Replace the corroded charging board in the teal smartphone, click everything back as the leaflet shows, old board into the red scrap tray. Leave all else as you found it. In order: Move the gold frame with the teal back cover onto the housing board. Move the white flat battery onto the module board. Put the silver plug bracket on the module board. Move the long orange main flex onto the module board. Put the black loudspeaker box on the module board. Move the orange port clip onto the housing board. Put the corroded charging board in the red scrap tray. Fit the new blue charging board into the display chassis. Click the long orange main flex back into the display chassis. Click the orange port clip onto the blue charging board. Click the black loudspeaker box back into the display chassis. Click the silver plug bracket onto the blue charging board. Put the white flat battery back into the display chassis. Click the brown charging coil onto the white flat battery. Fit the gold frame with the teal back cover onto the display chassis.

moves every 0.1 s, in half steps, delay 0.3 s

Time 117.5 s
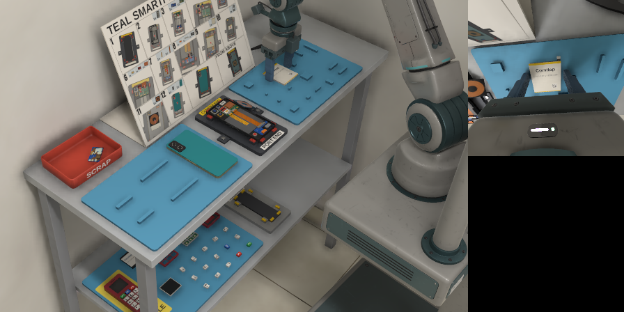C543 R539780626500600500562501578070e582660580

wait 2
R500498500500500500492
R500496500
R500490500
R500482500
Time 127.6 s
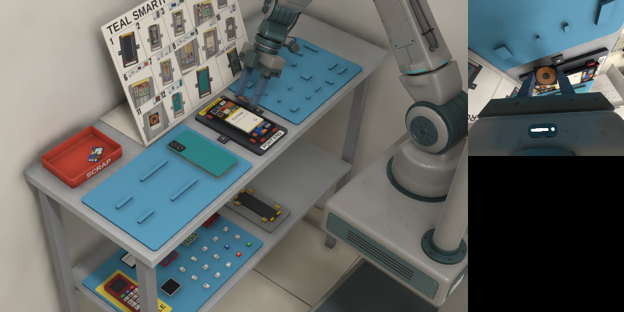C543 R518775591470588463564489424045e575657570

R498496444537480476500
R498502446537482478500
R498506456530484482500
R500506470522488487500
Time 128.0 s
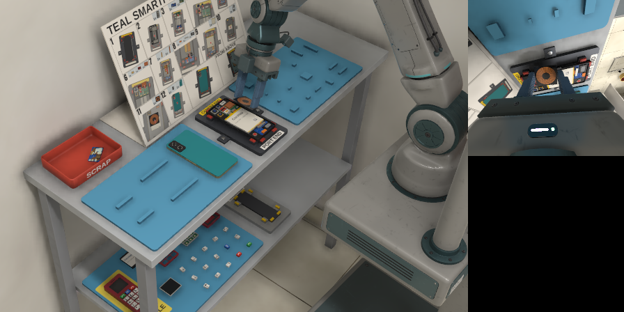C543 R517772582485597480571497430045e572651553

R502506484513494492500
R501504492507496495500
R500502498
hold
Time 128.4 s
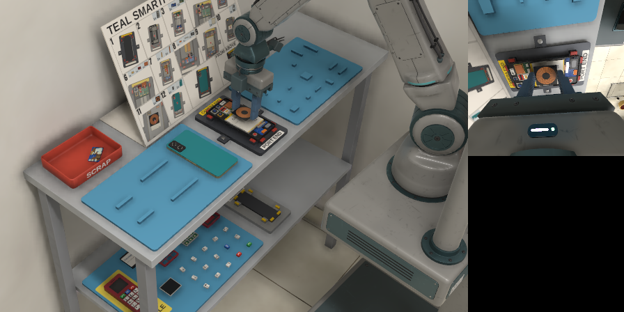C543 R517773574498600499578501437045e568650543

hold
hold
hold
R500504498498500502500
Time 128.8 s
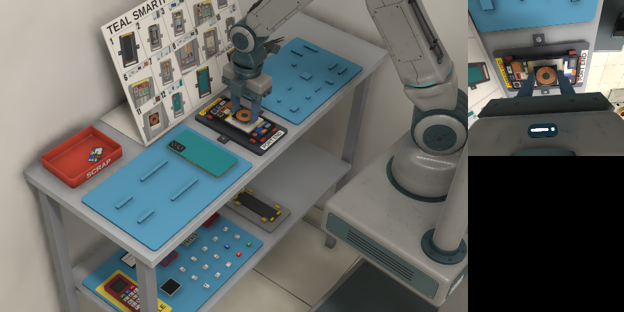C543 R517773573500600500579501438045e568650542

R500508498
R500510498
R500508498
R500506498
R500506500
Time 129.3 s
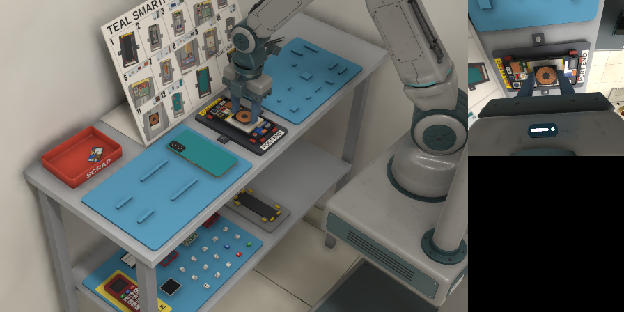C543 R517775573499600500579501438045e567651543

hold
R500502500500500500507
hold
hold
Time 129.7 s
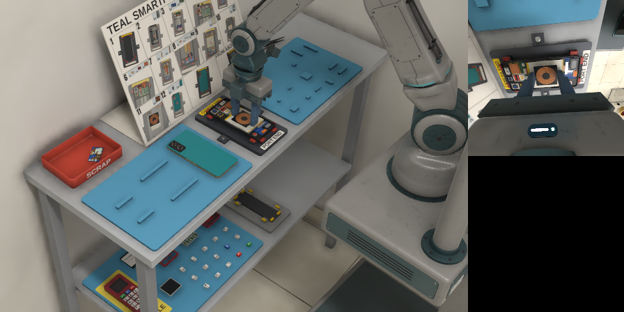C543 R517776573499600500579501438045e567651543

hold
hold
R500494500
R500488498
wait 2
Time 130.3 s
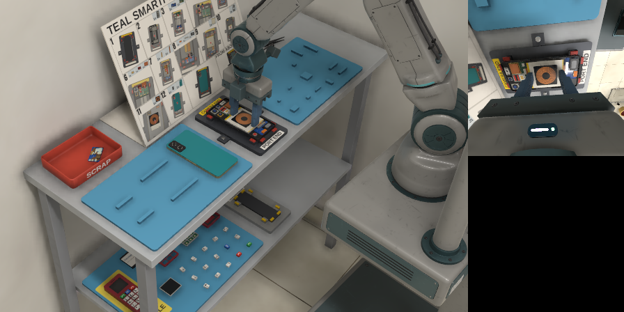C543 R517776573499600500579501438052e567651543

hold
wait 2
R500500500498500500460
R500500502498500500460
R500504502500500500460
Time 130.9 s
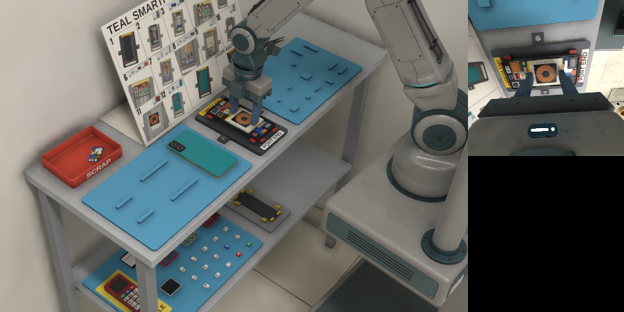C543 R517774573499600500579501438052e568651542

R500508500
R500514500
R502518500
R502524500
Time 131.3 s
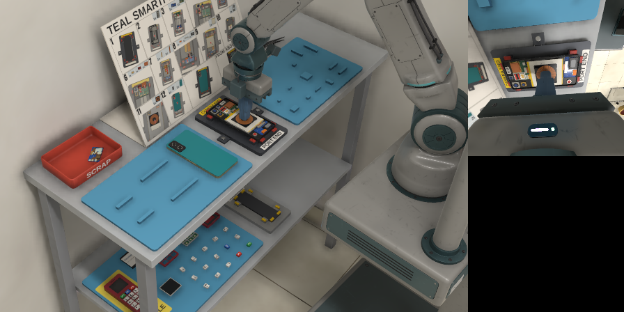C543 R517775573499600499579501438000e567651543

R502530500
R500530500
R500528500
R500516500
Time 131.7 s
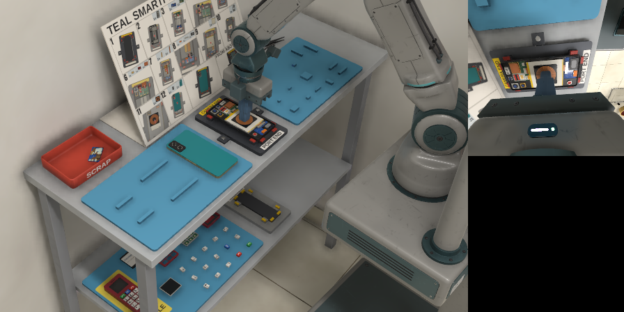C543 R517776573498600500579502438000e566651543

R500504500
R502502500
hold
hold
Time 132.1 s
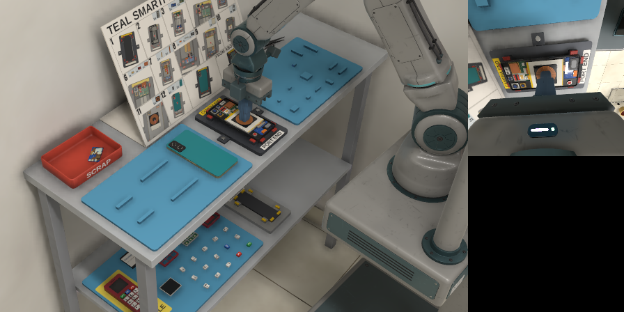C543 R517776573499600499579501438000e567651543

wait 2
R500496500
R500490500
R497488496500494500500
R493490491500484500522
R483492480500466500500
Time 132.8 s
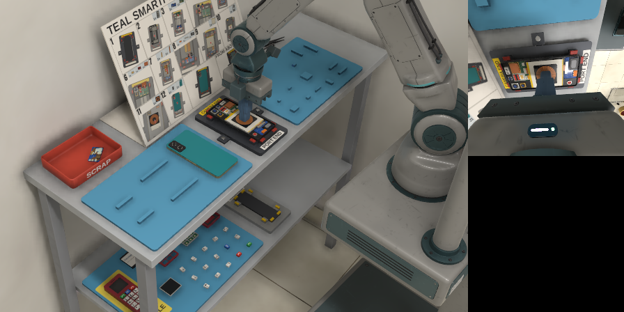C543 R517775573499600499579501438000e567651542

R473490470500450500525
R464490459500434500500
R459492451500424500522
R454496450500418500500
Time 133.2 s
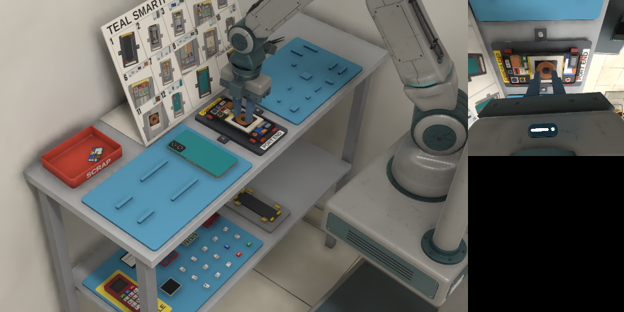C543 R515773570499600499587501452037e568650542

R454498448500418500522e485512508
R454500448500418500500
R456504450500418500500
R456510450500420500500
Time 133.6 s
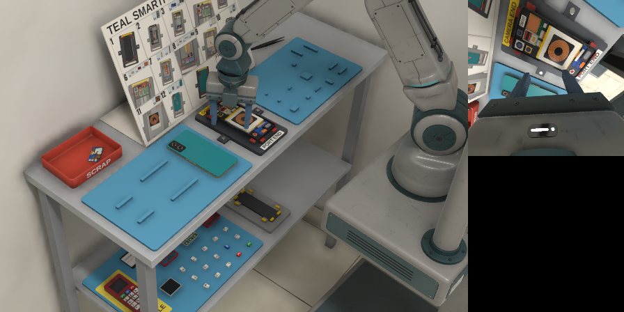C543 R506772561499600499600501503081e565652542

R459514453500424500500
R468516462498438500500
R478514475498454500500
R488510486500472500500
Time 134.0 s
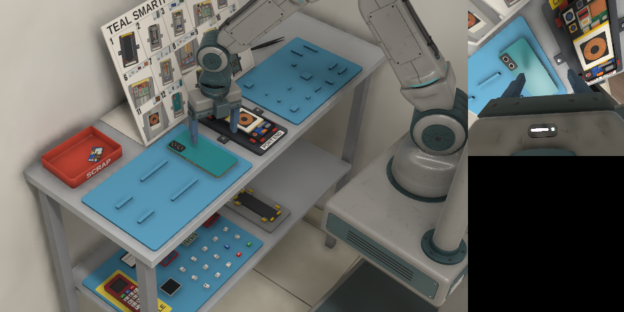C543 R497773550500600499583500556088e560656543

R493508495500486500500
hold
hold
hold
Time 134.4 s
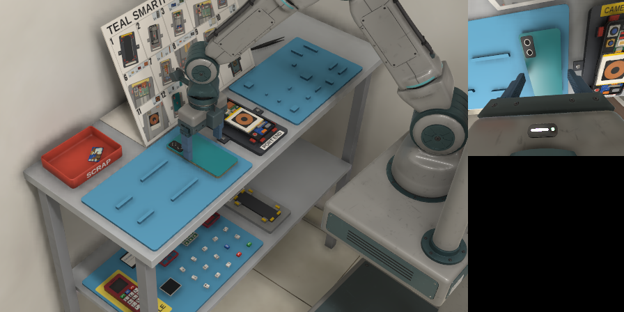C543 R493775546501600499563500578088e557658544

hold
hold
R500508500
R500516500502498502500
R500520500
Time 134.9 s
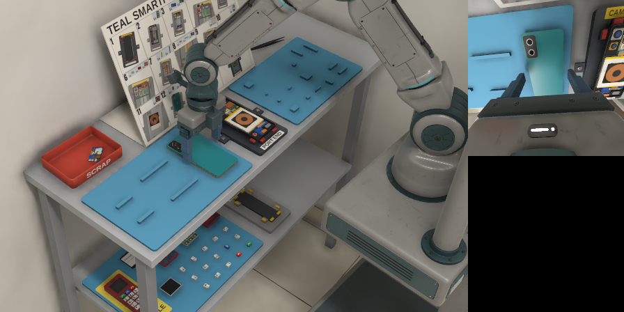C543 R493776546501600499562501578088e557658544

R500516500
R500512502
R500510502
hold
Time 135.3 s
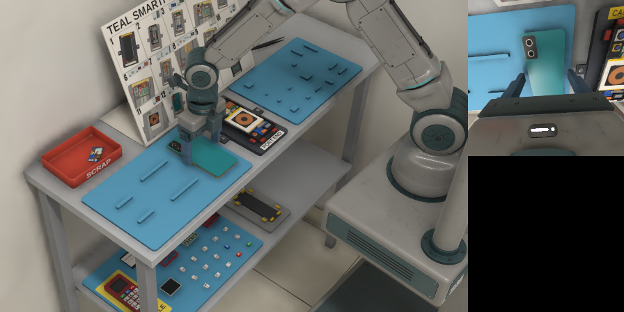C543 R493779546500600500561500579088e556659544

hold
hold
R500500500500500500477
hold
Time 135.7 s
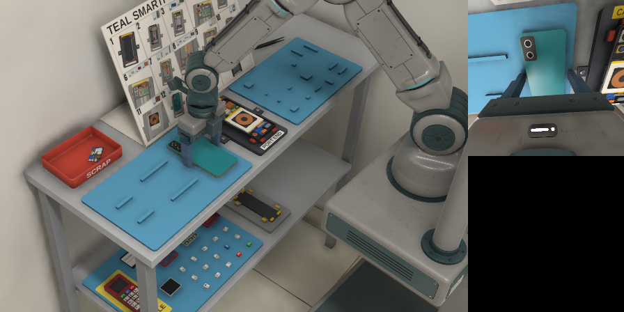C543 R493780546500600500562500579088e555660544

hold
hold
R502498500
R502496500
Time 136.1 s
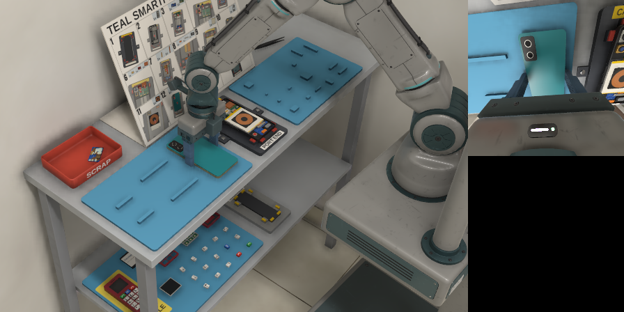C543 R493780546500600500562500579074e555660544

R500490500
R500484500
R502478502
R505478507
R515478520
R530474538
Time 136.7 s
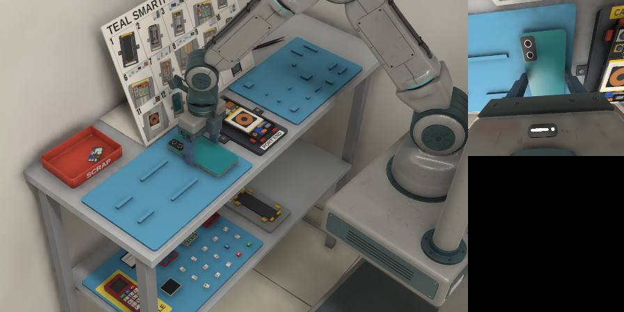C543 R493778546500600500562500579074e557659544

R547474558
R558480577
R565492584
R565502586
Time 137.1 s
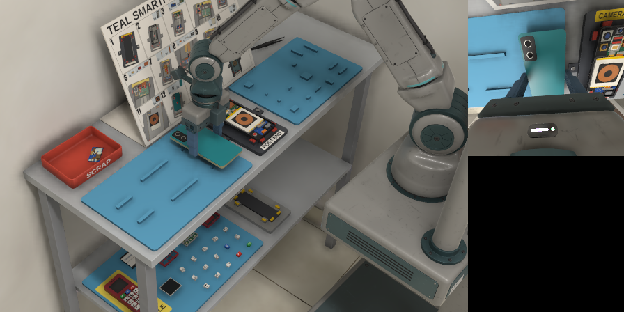C543 R497773551500600500561500579074e563655546

R557508575
R545512558
R529510536
R515506520
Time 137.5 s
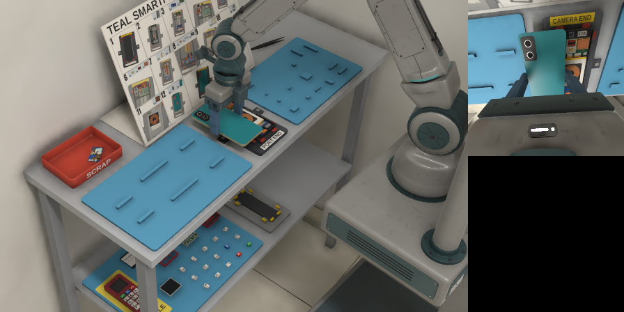C543 R509772568499600500562501579074e571652552

R507504509
R502502502
R500500500
hold
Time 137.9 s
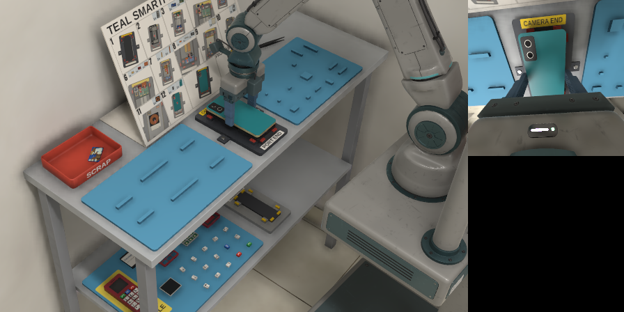C543 R515774574500600500561500579074e572651555

hold
hold
R500504500
R500510500498498498500
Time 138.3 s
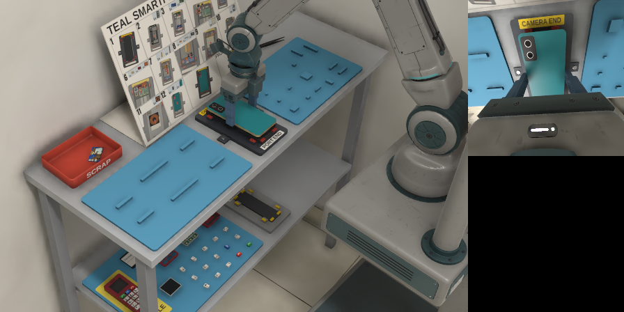C543 R515774574500600500562500579074e572652555

R500512500
R500510500
R500508500
R500510498500500500500
R500520498
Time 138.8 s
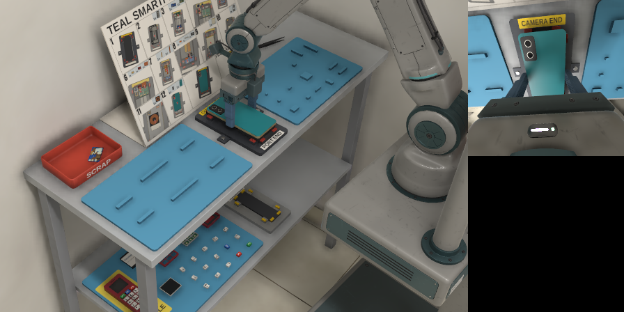C543 R515776574501600499561501579074e571653556

R500526500
R500536500
R500546500
R500546500
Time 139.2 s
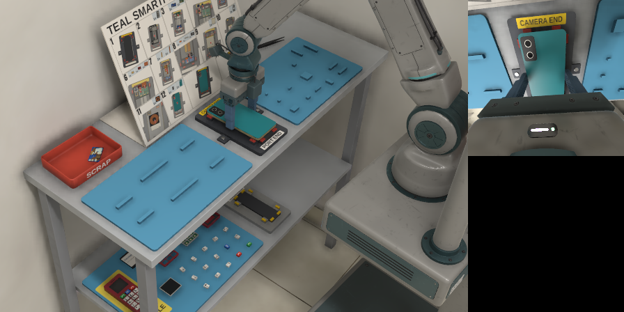C543 R515777574500600499561500579074e570653556

hold
hold
R500532500
R500514500
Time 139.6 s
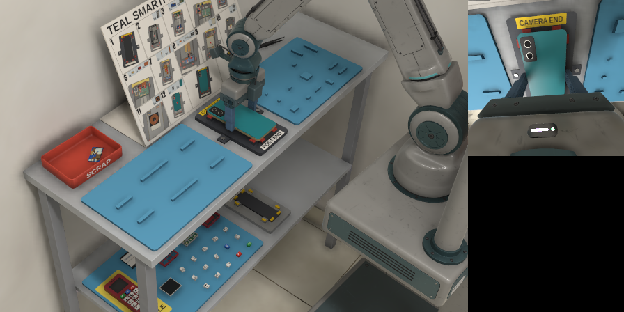C543 R515778574500600500561500579075e569654556

R500496500
R500492500
R500488500498500498514
hold
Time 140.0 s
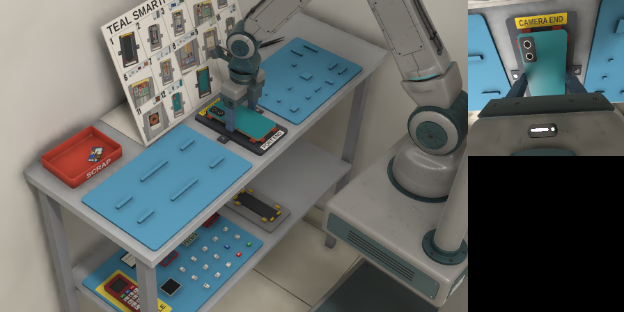C543 R515778574500600500561500579074e570654556

hold
hold
R500500500
R500488500
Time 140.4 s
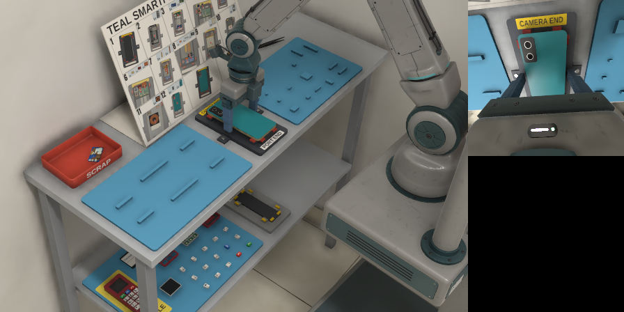C543 R515777574500600499561501579088e570653556

R500478500
R500482500
hold
hold
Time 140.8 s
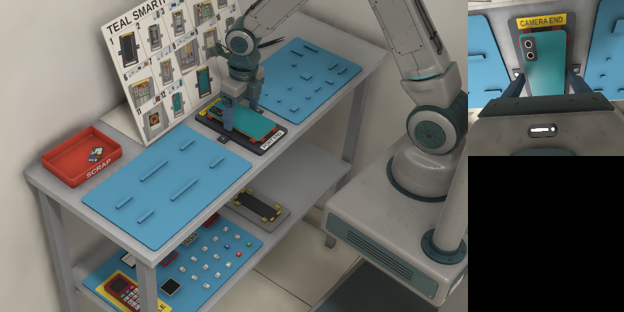C543 R515775575500600499561501579088e571652555

hold
hold
hold
R505492495
R513482490502500500506
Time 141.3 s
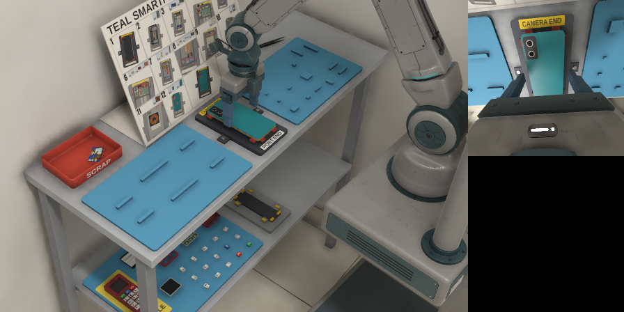C543 R515774574501600499561501579088e572652555

R526466482
R534450473500500500506
R545434465
R551428462500500500500
R546438467
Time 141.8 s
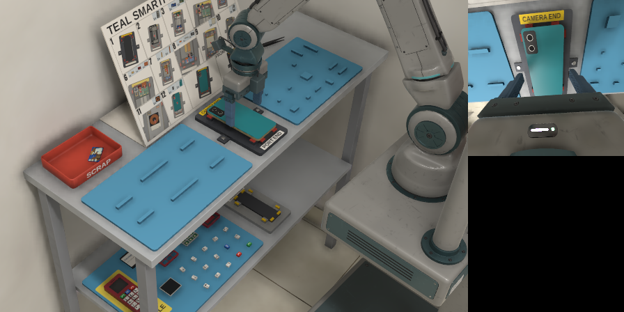C543 R518769572501600500561500579100e578647551

R533456475
R518474485
R509486493
hold
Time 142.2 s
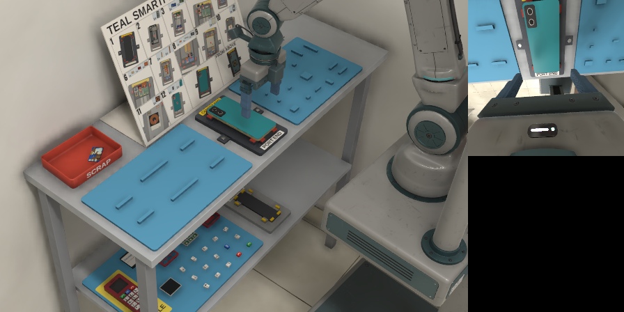C543 R528755564500600500561500579100e591641542

hold
hold
hold
hold
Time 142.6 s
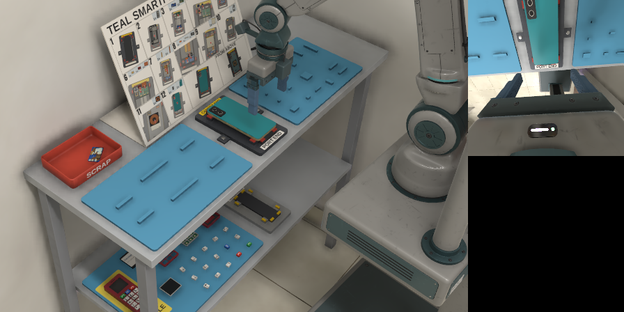C543 R529754563500600499561500579100e593640540

hold
hold
hold
hold
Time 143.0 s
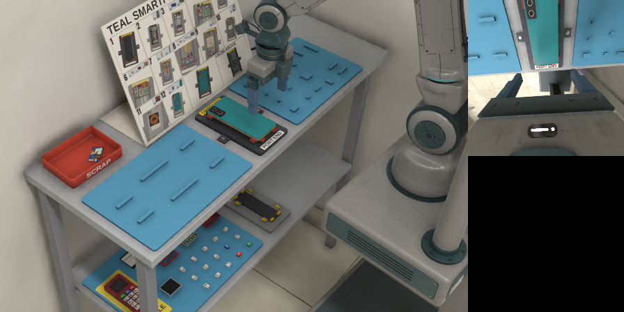C543 R529754564501600499561500579100e593640540

hold
hold
hold
hold
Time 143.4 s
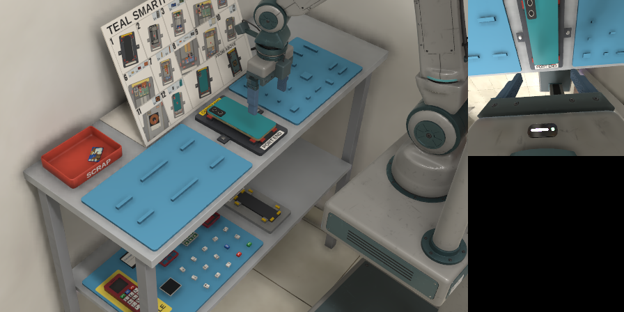C543 R529754564501600499561500579100e593640540

done
